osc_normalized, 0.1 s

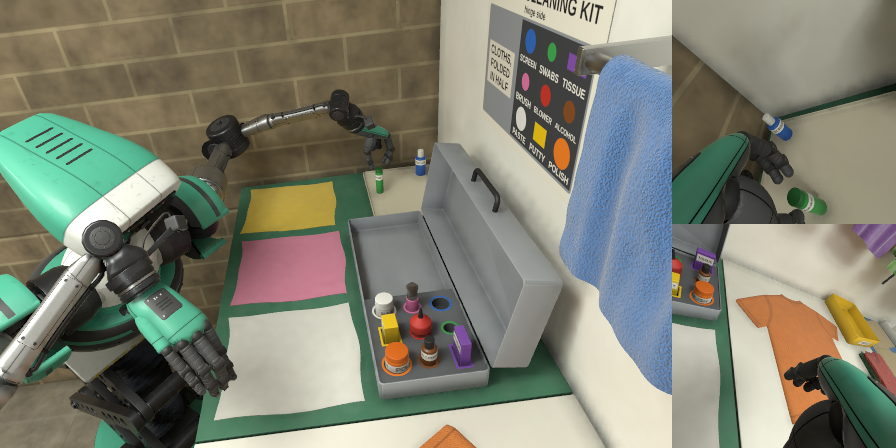R 488 -92 173, 0 0 -100, 100 0 0, 96, tips 15 -12 123, 21 106 124, 4 106 125, -13 107 122, -28 104 102. L 330 706 104, 0 1 -100, -36 -93 -1, 34, tips 15 -22 125, 23 -71 125, 6 -72 125, -10 -40 66, -22 -39 60. Base. Camera 967 -340 707, -52 66 -55, 82 56 -10

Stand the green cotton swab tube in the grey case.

[0.000, 0.000, 0.000, 0.000, 0.000, 0.000, -1.00, 0.000, 0.000, 0.000, 0.000, 0.000, 0.000, 0.000, 0.000, 0.000, 0.000, 0.000, 0.000, 0.000, 0.000, 0.000, -0.004, -0.002, -0.045, 0.000, 0.000, 0.000, 0.28, 0.000, 0.000, 0.000, 0.000, 0.000, 0.000, 0.000, 0.000, 0.000, 0.000, 0.000, 0.000, 0.000, 0.000, 0.000, 0.000, 0.000, 0.000]
